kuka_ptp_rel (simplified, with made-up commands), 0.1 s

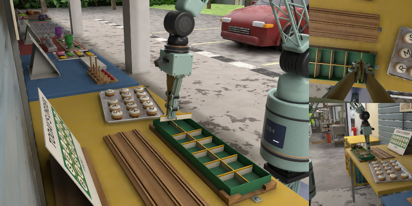R joints 1 27 117 -1 31 2, 702 -9 86, 8 -1 -100, -3 -100 0, 2. Torso joints 24. Camera 1198 912 532, -39 -85 -36, -91 42 -1

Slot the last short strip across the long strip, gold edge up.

PTP_REL {A1 0.06, A2 -0.05, A3 0.40, A4 0.08, A5 -0.45, A6 -0.79}
GRIP(0.0)
